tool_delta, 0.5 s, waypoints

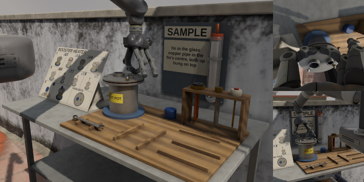R -5 205 1094, -1 99 -14, 63 -10 -77, 7, tips 0 -17 158, 30 99 175, 0 13 162, -30 99 175. Base. Camera 385, 0 26 97, 100 0 0

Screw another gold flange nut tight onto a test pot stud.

R501500500503508382508t500498500i500510494m500504500r500510494 B500500500
